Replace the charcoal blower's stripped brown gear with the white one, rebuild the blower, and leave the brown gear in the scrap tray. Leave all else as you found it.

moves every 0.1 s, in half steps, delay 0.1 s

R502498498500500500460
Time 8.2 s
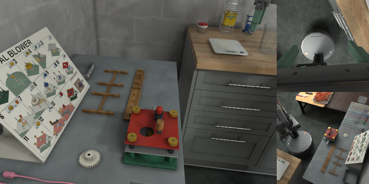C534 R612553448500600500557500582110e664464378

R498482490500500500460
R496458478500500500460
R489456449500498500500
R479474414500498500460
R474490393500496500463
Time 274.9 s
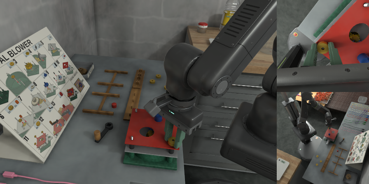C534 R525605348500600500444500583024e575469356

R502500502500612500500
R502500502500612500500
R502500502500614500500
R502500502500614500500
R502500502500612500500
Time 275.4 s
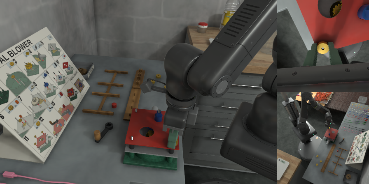C534 R525605349500600500545500589024e575469356

R502500502500612500500
R502500502500612500500
R502500502500612500500
R502500502500614500500
R502500500500614500500
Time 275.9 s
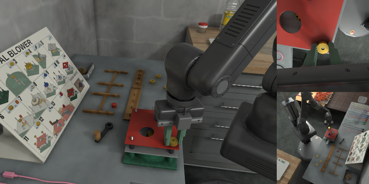C534 R525605349500600500600500505024e575469356

R500500500500612500500
R500500500500612500500
R500500500500588500500
R500500500500544500500
hold
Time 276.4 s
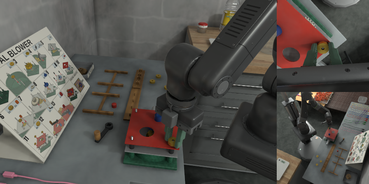C534 R525605349500600500565500424024e575469356

hold
R500500502500498500511
hold
hold
hold
hold
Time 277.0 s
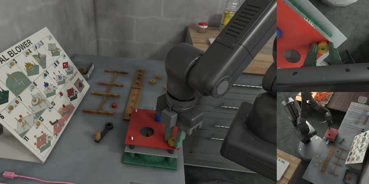C534 R525605349500600500564500423024e575469356

hold
R502498500500492500500
R502498500500454500500
R502498502500412500500
R502500502500392500500
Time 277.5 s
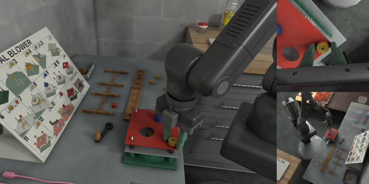C534 R525605348500600500574500433035e575469356

R500500502500388500500
R500500502500386500500
R500498502500386500500
R502498502500388500500
R502500502500388500500
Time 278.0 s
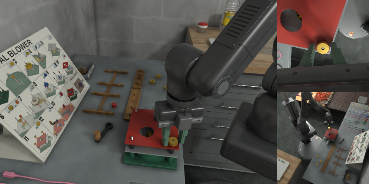C534 R525605349499600500595500531035e575469356

R502500502500388498500
R500500502500388498500
R500498500500388500500
R502498500500386500500
R502500502500386500500
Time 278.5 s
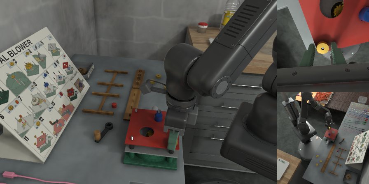C534 R525605348500600500521500598035e575469356

R500500502500388500500
R500500502500388500500
R502498502500388500500
R502498502500388500500
R500500502500386500500
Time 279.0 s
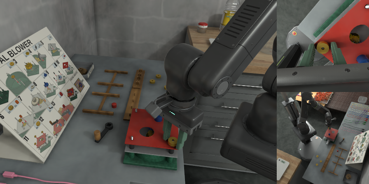C534 R525605348500600500425500566035e575469356

R500500502500386500500
R502500502500388500500
R502498502500388500500
R500498502500388500500
R500498500500388500500
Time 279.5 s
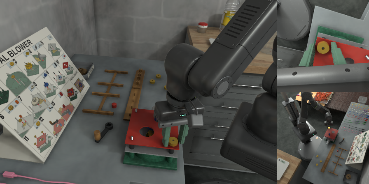C534 R525605349500600500406500467035e575469356

R502500500500388500500
R502500502500386500500
R500500502500394500500
R500498502500434500500
hold
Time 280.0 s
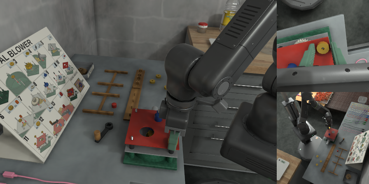C534 R525605348500600500481500402035e575469356

hold
hold
R502500502500500500465
hold
hold
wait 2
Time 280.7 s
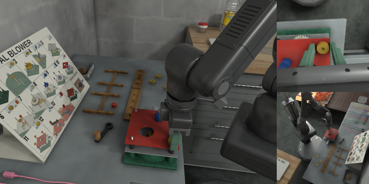C534 R525605348500600501491501400029e575469356

hold
R500500502498526500500
R500500502498570500500
R500500502500600500500
R500500502500612500500
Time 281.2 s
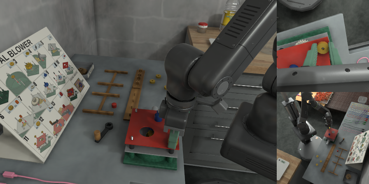C534 R525605348500600500458500409024e575469356

R500500502500614500500
R500500502500614500500
R502500502500612500500
R502498502500612500500
R502498502500614500500
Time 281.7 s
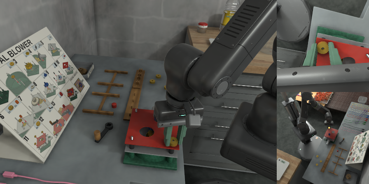C534 R525605348500600500400500492024e575469356

R502500502500614500500
R502498502500612500500
R502498502500612500500
R502498502502612500500
R502498502502614500500
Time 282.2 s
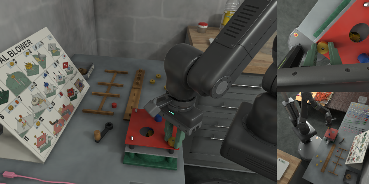C534 R525605348500600500444500583024e575469356

R502498502500614500500
R502500502500612500500
R502498502500612500500
R502498502500614500500
R502498502500614500500
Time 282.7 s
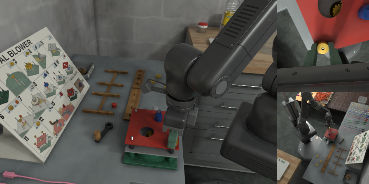C534 R525606349500600500545500589024e574469356

R502498502500612500500
R502498500502612500500
R502498500502614500500
R502498500500590500500
R502498500500546500500
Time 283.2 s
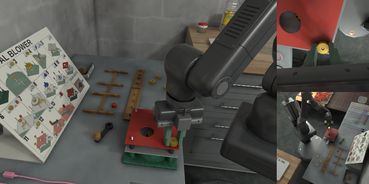C534 R525606349500600500600500508024e574469356

hold
hold
R502498500498502500511
hold
hold
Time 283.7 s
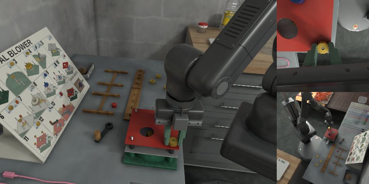C534 R525606349500600500600500497024e574469356

R502498502500502500500
hold
hold
R500496502
R500476502
R503454508500496500500
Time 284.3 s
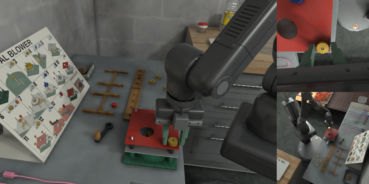C534 R525605349500600500600500496035e575469356

R506444537500488500500
R508448570500482500500
R510468594500478500500
R510488608500476500500
R511498614500474500500
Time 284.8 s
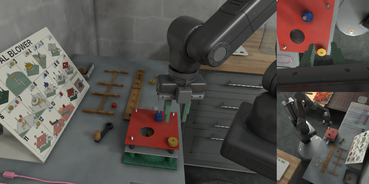C534 R527593361500600500600500508035e586464366

R513500615502472500500
R513502615502468500500
R511502616502466500500
R511500616502466500500
R511500614502466500500
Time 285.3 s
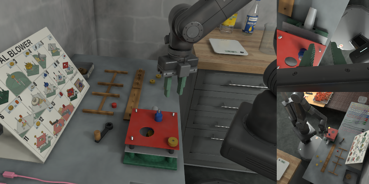C534 R530593392500600499594500535035e587464375

R511500614502466500500
R511500616502466500500
R511502616502466500500
R511502616502466500500
R511504616502466500500
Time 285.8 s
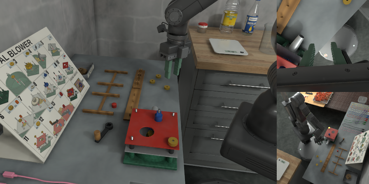C534 R533593423500600499578501563035e582465385

R511510612502468500500
R510538594502470500500
R508570572502472500500
R503594540502476500500
R500600514502480500500
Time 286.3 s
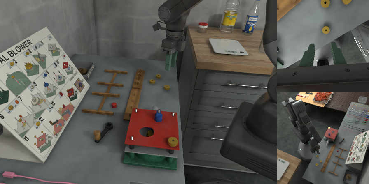C534 R536601449500600499557501582035e573472402

R502586502502484500500
R502562498502488502500
R502532498
hold
R502500500500500500500
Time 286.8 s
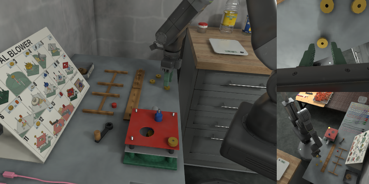C534 R536620451500600500546500589035e560481412

hold
hold
R502512498
R501526496
R500528498
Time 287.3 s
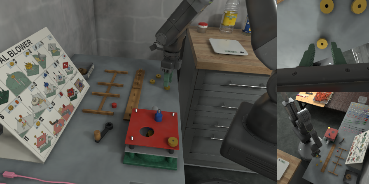C534 R536622451500600500546500589035e560482413

R500520498
R502510498
hold
R502498500
hold
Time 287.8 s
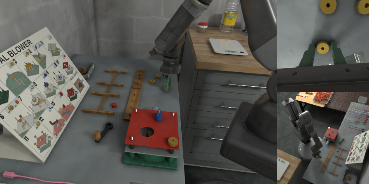C534 R536626451500600500546500589035e556485415

R502498500500500500465
hold
hold
hold
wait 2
R500494498500498500500
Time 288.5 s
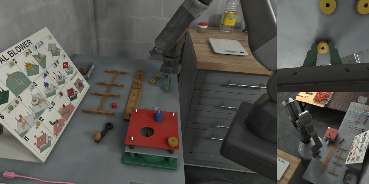C534 R536626451500600500546500589024e556485415

R500470498500490500500
R502438500500478500500
R502408500500460500500
R499392496500442500500
R493392483500430500500
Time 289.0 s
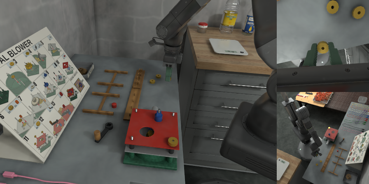C534 R536611451500600500524500597024e564478409

R484404464500426500500
R472436440500424500500
R463468423500422500500
R457488416500422500500
R457496414498422500500
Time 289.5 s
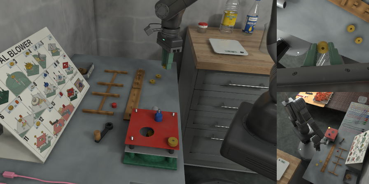C534 R529593437500600501455499589024e576469394

R457500416498422500500
R457500416498424500500
R457500414500424500500
R457500412500422500500
R454500406498422502500
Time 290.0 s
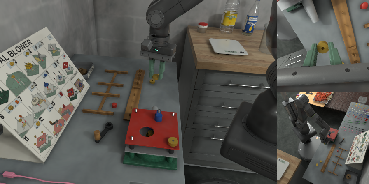C534 R517593414501600501407500536024e573468384

R451498403498424502500
R449498401498430500500
R451500405498436500500
R460500420498452500500
R472500442498468500500
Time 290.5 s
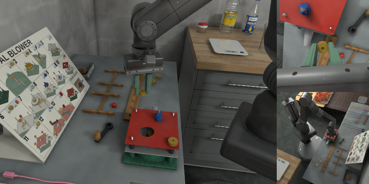C534 R503593388500600501404500471024e568470374

R485500470498484500500
hold
hold
hold
R502518502
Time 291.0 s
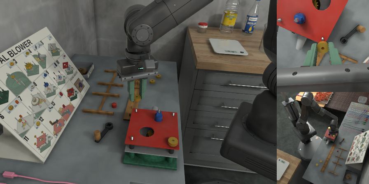C534 R500593382500600500408500462024e566471371

R502536502
R502542500
R502538500
R504530501
R502522502
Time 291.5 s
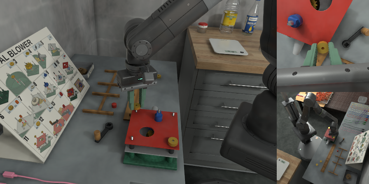C534 R500603382500600500408500462024e560473371

R502510500500500502500
R502502500
hold
hold
R502502500500548500500
R502502500500596500500
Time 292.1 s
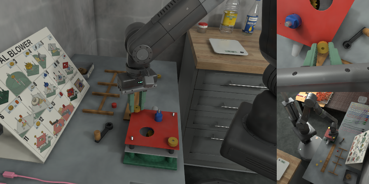C534 R500604383500600500408500462024e558474370

R502502500500616500500
R502502500500618500500
R502502500500618500500
R502502500500618500500
R502502500500618500500
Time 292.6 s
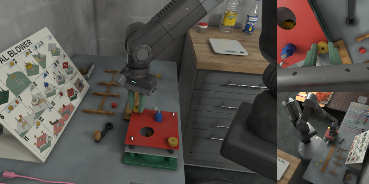C534 R500604383500600500418500557024e558474370

R502502500500618500500
R502502500500618500500
R502502500500620500500
R502502500500620500500
R502502500500618500500
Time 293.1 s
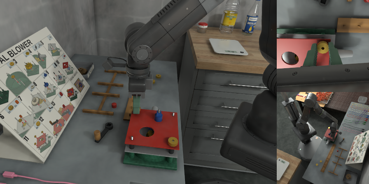C534 R500604383500600500513500599024e558474370

R502502500500618500500
R502502502500618500500
R502502502500618500500
R502502502500618500500
R502502500500618500500
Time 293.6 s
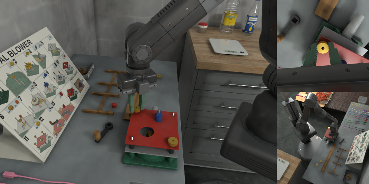C534 R500604383500600500594500534024e558474370

R502502500500618500500
R502502500500618500500
R502502500500620500500
R502502500500620500500
R502502500500610500500
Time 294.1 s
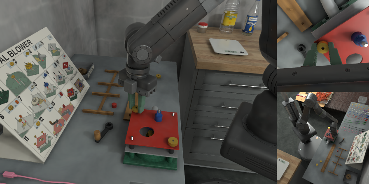C534 R500605383500600500573500431024e558474370

R502502502500568500500
R502502502500526500500
hold
hold
R502502500500500500511
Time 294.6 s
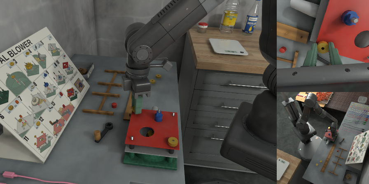C534 R500605383500600500528500404024e558474370

hold
hold
hold
hold
hold
R502498502500492500500
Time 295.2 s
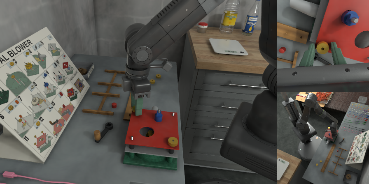C534 R500605382500600500528500404035e558475370

R502498502500454500500
R502500500500412500500
R502500500500392500500
R502498500500388500500
R502498502500386500500
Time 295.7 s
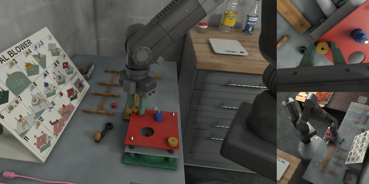C534 R500605382500600500581500441035e558475370

R502498502500386500500
R502498502500388500500
R502498500500388500500
R502498500500388500500
R502498500500386500500
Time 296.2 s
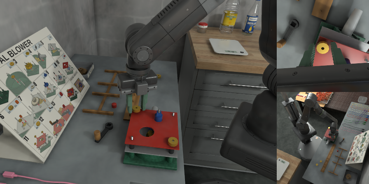C534 R500605382500600500591500541035e558475370

R502498502500386500500
R502500502500388498500
R502500502500388498500
R500498500500388500500
R502498500500388500500
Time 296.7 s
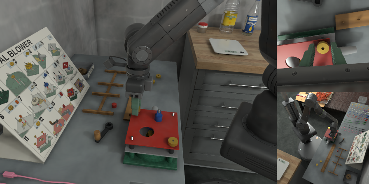C534 R500605383500600500508500600035e558475370

R502498500500388500500
R502498502500386500500
R502498502500386500500
R502498502500388500500
R502500500500388500500
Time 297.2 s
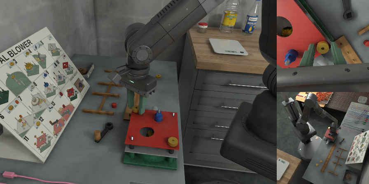C534 R500605383500600500417500556035e558475370

R502498500500388500500
R502498500500388500500
R502498502500386500500
R502500502500386500500
R502498502500388500500
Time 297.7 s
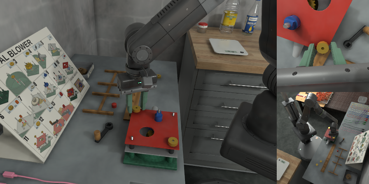C534 R500605383500600500411500455035e558475370

R502498500500396500500
R502498500500434500500
hold
hold
R502498502498500500500
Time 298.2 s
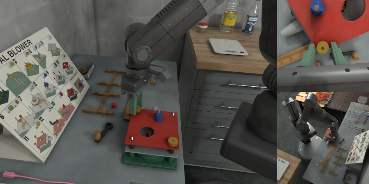C534 R500605382500600501452500412035e558475370

hold
hold
R502500500500500500465
hold
hold
hold
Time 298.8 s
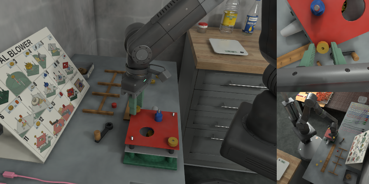C534 R500605382500600500452500412029e558475370

hold
hold
R502498500500508500500
R502498502500548500500
R502498502500590500500
R502498502500608500500
